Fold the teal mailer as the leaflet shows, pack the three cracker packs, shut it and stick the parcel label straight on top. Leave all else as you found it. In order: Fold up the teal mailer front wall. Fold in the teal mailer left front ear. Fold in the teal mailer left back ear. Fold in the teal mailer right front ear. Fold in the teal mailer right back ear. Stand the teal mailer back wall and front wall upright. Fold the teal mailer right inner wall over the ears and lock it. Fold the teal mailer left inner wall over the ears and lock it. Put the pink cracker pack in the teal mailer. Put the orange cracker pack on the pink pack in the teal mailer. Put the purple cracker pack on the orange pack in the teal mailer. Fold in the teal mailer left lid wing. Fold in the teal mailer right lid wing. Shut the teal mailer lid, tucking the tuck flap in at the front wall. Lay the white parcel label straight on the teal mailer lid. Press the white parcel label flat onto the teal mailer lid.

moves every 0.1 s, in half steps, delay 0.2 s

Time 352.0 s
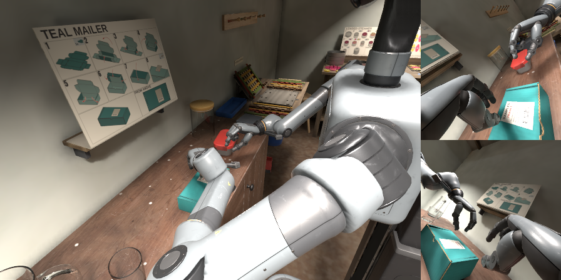C529 R516622455432566468434426487016t516524623i526569625m506544574r487540567e637561482 L489624420488593535524537410022t517473624i525434624m506434624r486434621e489578291

L497476422495500496500t500503500i500497500m500497500r500497500
L498482439495500496500
L500490466t500501500
L499498489
hold
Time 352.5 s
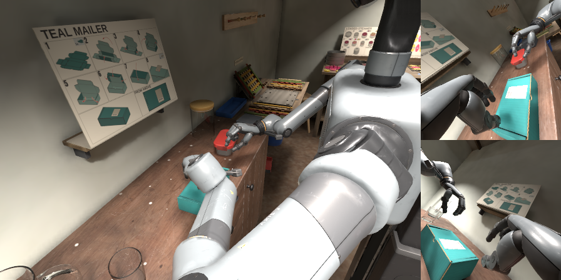C529 R516622455432566468434426486016t516524623i526569625m506544574r487540567e637561482 L488617398491595530526532409029t517476623i526431625m506430624r485430621e497561272

hold
hold
hold
hold
R503498499
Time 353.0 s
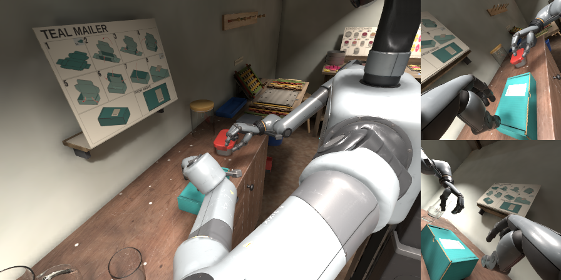C529 R515622455432566468434426486016t516524623i526569625m506544574r487540567e637561482 L488617396491595530526531408030t517476624i526430625m506430624r485429621e498559271

hold
hold
hold
R503496505t500498500i500501500 L500492494t500502500i500498500m500499500r500499500
R503490511t500497500i500503500 L497484489t500503500i500497500m500497500r500497500
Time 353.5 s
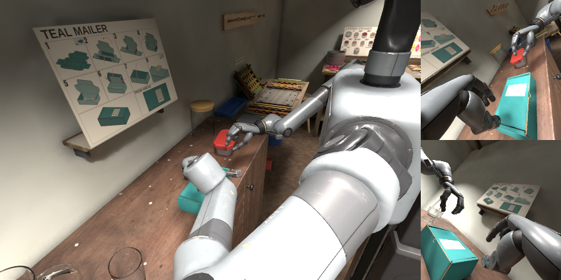C529 R516622455432566468434426486016t516524623i526569625m506544574r487540567e637560482 L488617396491595530526531408030t517476624i526430625m506430624r485429621e498559271

R506484514t500496500i500503500 L497478484t500504500i500496500m500496500r500497500
R507478517 L498474480i500498500m500498500e511456485
R509480518t500496500i500504500 L496472480502500501500t500504500i500496500m500496500r500496500e509430492
R507482517 L495474482502498501500e506418500
R507482517t501495500i501505500 L495474482t500505500i500496500m500495500r500495500e510422501
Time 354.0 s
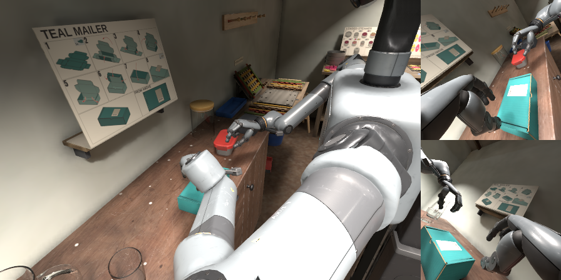C529 R517619458432566468434426486021t516520623i526572625m506544574r487540567e637554482 L488613393491595530525531408037t517480624i526427625m506426624r485427621e500553269

R507480519 L496472480i500497500e517430499
R507480517t500496500i500503500 L496474480501500498500t500504500i500497500m500497500r500497500e520446496
R507482513 L497478484e518462495
R504488508 L499486489e513476498
L499494496i500499500e506488500
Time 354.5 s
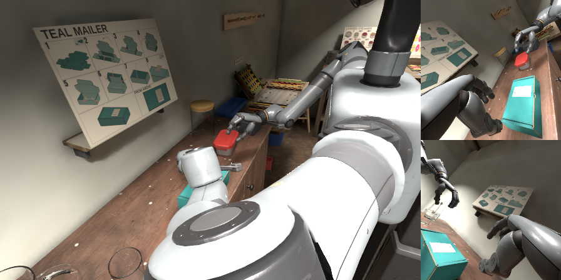C529 R519614463432566468434426487029t517515623i526578625m506544574r487540567e633543483 L487606388491595530526531409047t517485624i526422625m506421624r485421621e503534268

L498500499500500500500e500496500
hold
R502500501 L502500501
hold
hold
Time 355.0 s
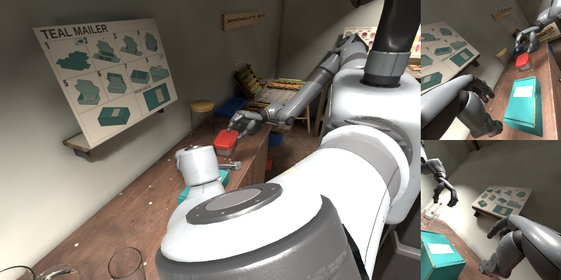C529 R520612464432566468434426487031t517514623i526579625m506544574r487540567e631538483 L486605386491595530526531409050t516487624i527420625m506420624r484420621e505531268

hold
hold
hold
hold
hold
